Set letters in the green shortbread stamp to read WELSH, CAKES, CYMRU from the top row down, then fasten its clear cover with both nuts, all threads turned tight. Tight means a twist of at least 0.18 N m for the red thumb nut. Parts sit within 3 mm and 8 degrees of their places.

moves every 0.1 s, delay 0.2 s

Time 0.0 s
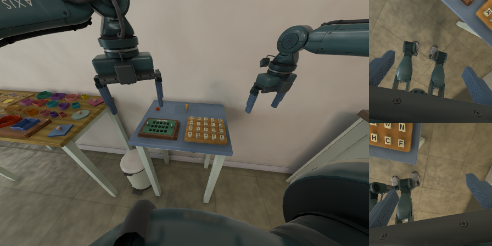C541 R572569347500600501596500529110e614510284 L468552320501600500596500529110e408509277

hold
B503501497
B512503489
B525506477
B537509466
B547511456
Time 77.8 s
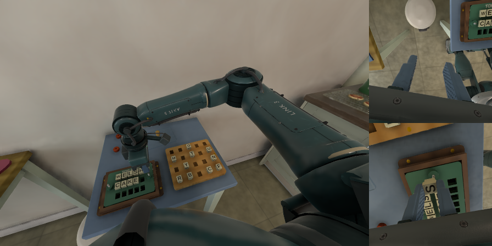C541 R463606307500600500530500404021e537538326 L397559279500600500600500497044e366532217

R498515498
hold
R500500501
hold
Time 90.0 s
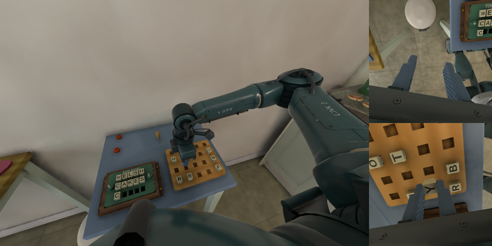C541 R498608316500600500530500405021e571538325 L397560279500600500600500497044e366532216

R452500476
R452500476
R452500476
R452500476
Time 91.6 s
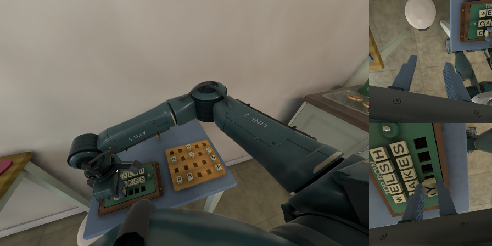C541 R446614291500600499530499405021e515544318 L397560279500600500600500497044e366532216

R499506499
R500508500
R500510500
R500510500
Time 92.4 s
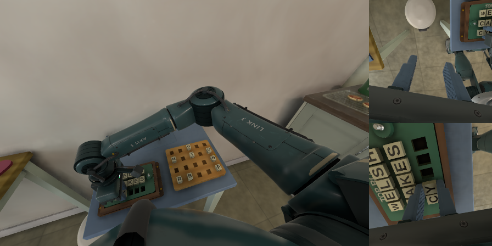C541 R446620291500600499530499405021e514547317 L397560279500600500600500497044e366532216

hold
R500500500500500500510
R500500500500500500503
R500498500
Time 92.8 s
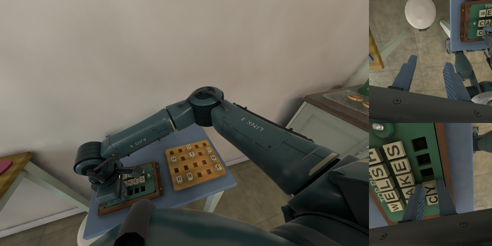C541 R446620291500600500530500405021e514547317 L397560279500600500600500497044e366532216

R499489502500500500500
R501479502
R510473508
R520475517500500500508
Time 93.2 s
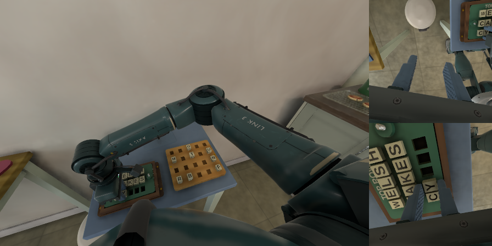C541 R446617291500600500530500405024e514546317 L397560279500600500600500497044e366532216

R530486526
R537496532
R541501535
R542501535
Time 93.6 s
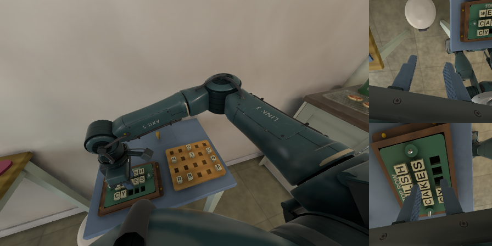C541 R456609299500600500530500405032e523541322 L397560279500600500600500497044e366532216

R542501534
R541502534
R539504533e541496502
R536507530
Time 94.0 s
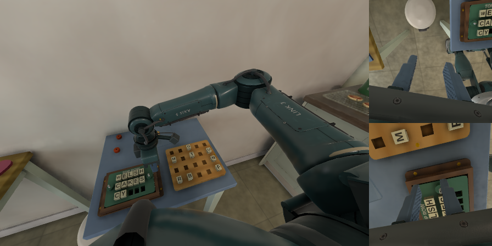C541 R473609314500600500530500405032e543540327 L397560279500600500600500497044e366533216

R526513522
R516518514
R507513506
R502505502
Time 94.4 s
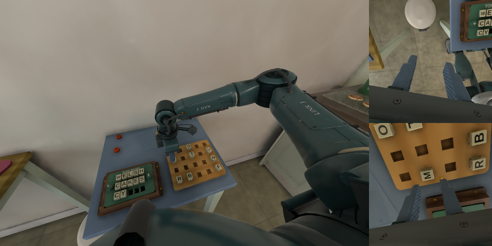C541 R486613325500600500530500405032e559540327 L397560279500600500600500497044e366532216

hold
R500500500500501500500
hold
hold
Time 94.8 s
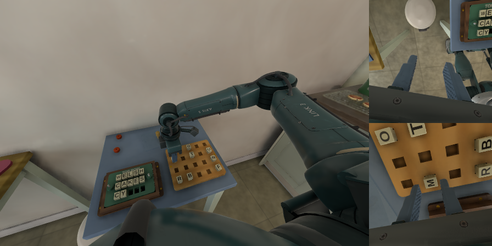C541 R488615326500600500530500405032e560541327 L397560279500600500600500497044e366532216

R500508500
R500515500
R501514499
R500507499500500500485
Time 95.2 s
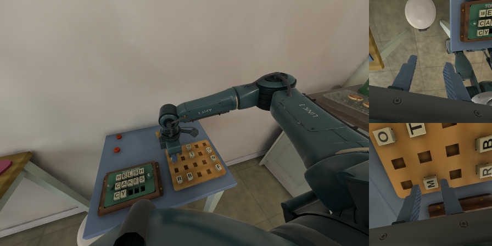C541 R488617326500600500529500404032e560542327 L397560279500600500600500497044e366532216

R500503500
R500502500
hold
R500500500
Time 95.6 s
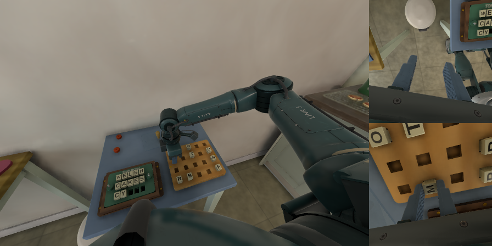C541 R488620326500600500529500404021e560544327 L397560279500600500600500497044e366532216

R500500500500500500494
R500497500
R500488500
R499477500
R493469495
R486467487
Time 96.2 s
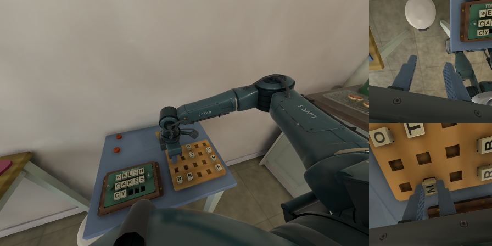C541 R488617325500600500529500404021e560543327 L397560279500600500600500497044e366532216

R475477477
R465490468
R461499464
R460500464
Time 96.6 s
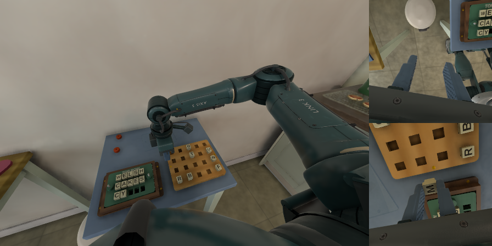C541 R480606319500600500529500404021e555538327 L397560279500600500600500497044e366532216

R460500464e453499492
R461501464
R463504466
R468508470
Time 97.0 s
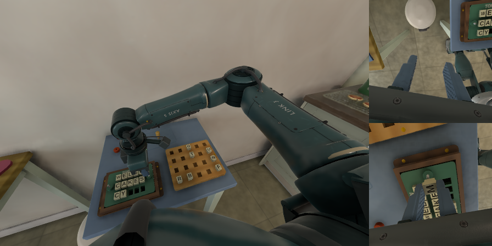C541 R463606303500600500529500404021e536538326 L397560279500600500600500497044e366532216

R479516481
R490521491500499500500
R497515498
hold
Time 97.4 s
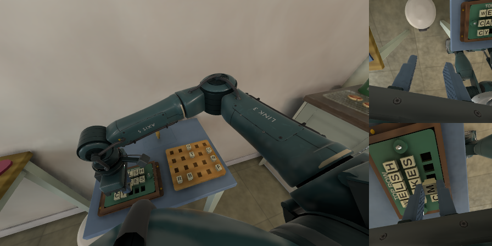C541 R452611293500600500529500404021e520540321 L397560279500600500600500497044e366532216

R500501500
hold
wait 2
R501503500
R501506500
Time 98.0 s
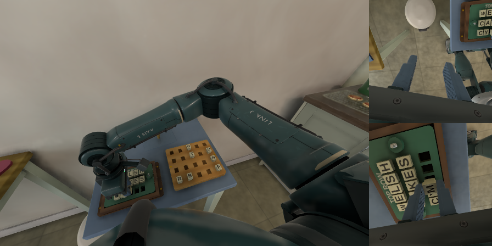C541 R451614292500600500530500405021e519543320 L397560279500600500600500497044e366532216

R501510500
R500512500
R500511500
R500509500
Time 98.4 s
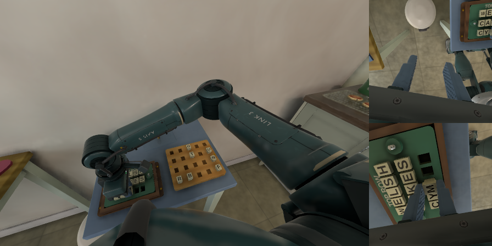C541 R452617292501600500530500405021e519544320 L397560279500600500600500497044e366532216

hold
hold
R500501500500500500510
R500501500500500500503
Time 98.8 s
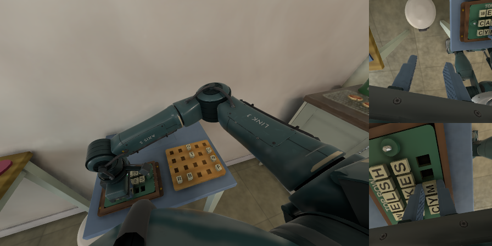C541 R451619292500600500530500405021e519546320 L397560279500600500600500497044e366532216

R500499500
R500489501
R502477501
R513473504
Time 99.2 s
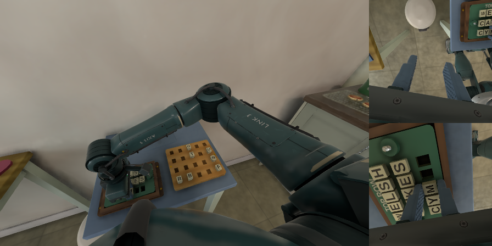C541 R452619292500600500530500405024e519546320 L397560279500600500600500497044e366532216

R526476507500500500508
R540486511
R549496513
R554501514
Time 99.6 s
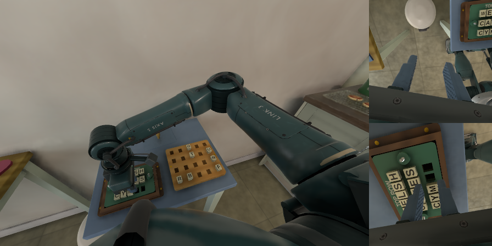C541 R459609294500600500530500405024e525540322 L397560279500600500600500497044e366532216

R554502514500501500500
R551504514
R547507513e549498500
R535513509
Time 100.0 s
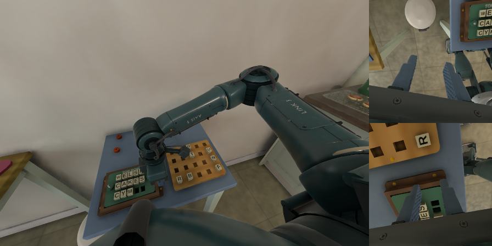C541 R481609300499600500529500404032e547538327 L397560279500600500600500497044e366532216

R522517505
R510513502
hold
hold
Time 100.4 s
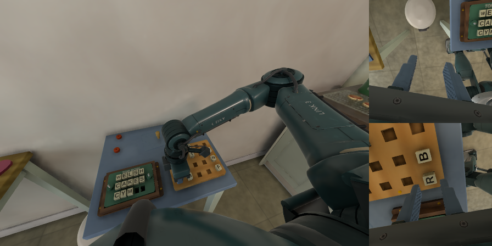C541 R494615304500600500529500404032e562539327 L397560279500600500600500497044e366532216

R500500500
R500502500
R500509500
R500516500
R500514500
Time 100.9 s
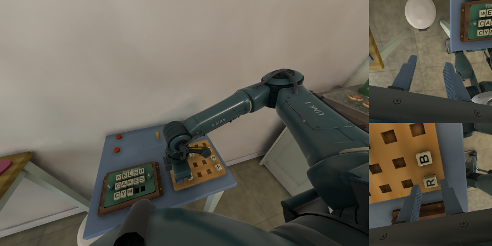C541 R494615304500600500529500404032e563540327 L397560279500600500600500497044e366532216

R500508500500500500485
hold
R500502500
R500500500
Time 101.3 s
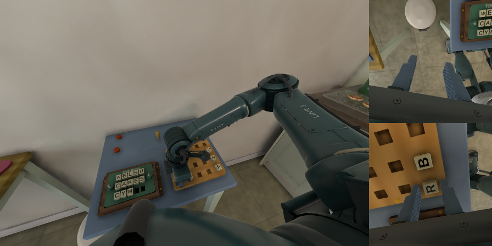C541 R494620304500600500529500404029e562543327 L397560279500600500600500497044e366532216

hold
R500499500500500500494
R500497500
R500487500
R498476500
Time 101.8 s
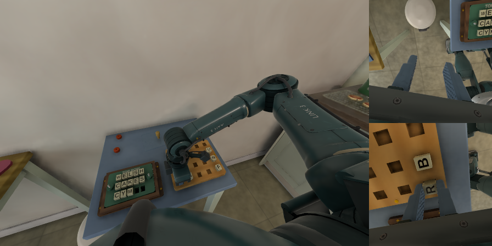C541 R494620304500600500529500404021e562543327 L397560279500600500600500497044e366532216

R491468498
R481466495
R465477492e464485501
R453491488
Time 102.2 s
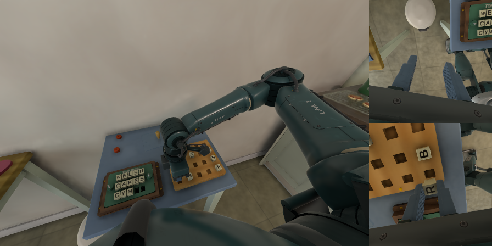C541 R492610303500600500529500404021e562539327 L397560279500600500600500497044e366532216

R447499486
R447501486500499500500
R450504487
R455508488
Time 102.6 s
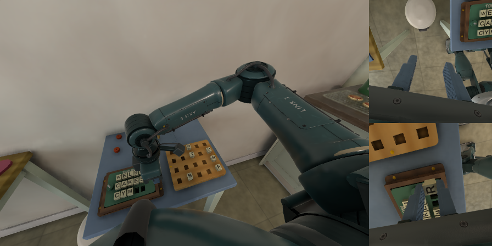C541 R473606298501600500529500404021e543535327 L397560279500600500600500497044e366532216

R471516492
R486522497
R496517500
hold
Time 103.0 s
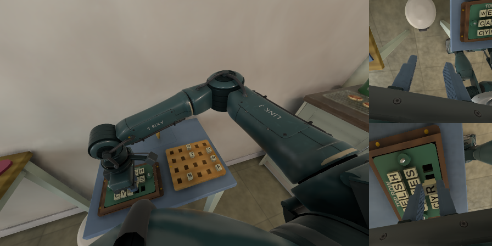C541 R457610294501600500530500405021e525539322 L397560279500600500600500497044e366532216

hold
hold
R500503500
R500507500
R500511500
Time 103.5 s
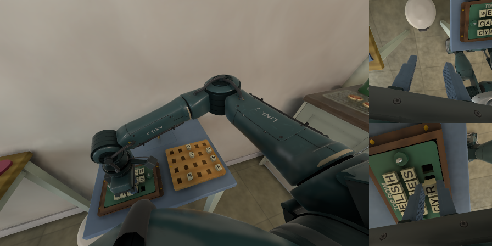C541 R456613294500600500530500405021e524542322 L397560279500600500600500497044e366532216

R500512500
R500510500
R500508500
R500505500
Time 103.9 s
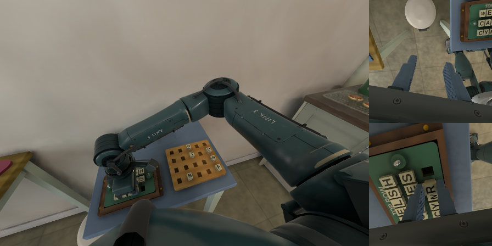C541 R456617294501600500530500405021e523544322 L397560279500600500600500497044e366532216

hold
hold
R500500500500500500510
R500500500500500500503
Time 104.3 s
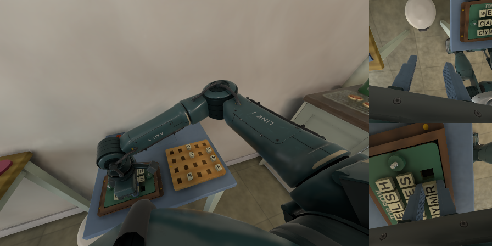C541 R456620294500600500530500405021e523545322 L397560279500600500600500497044e366532216

R500498501
R499488502
R502477502
R513473508
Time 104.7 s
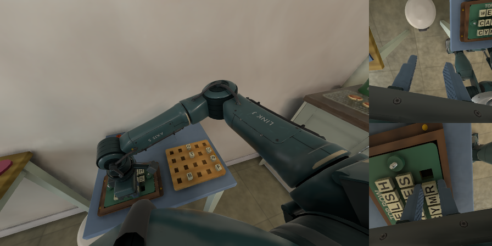C541 R456619294500600500530500405024e523545322 L397560279500600500600500497044e366532216

R526476516500500500508
R539487524
R546496528
R549501530e556495508
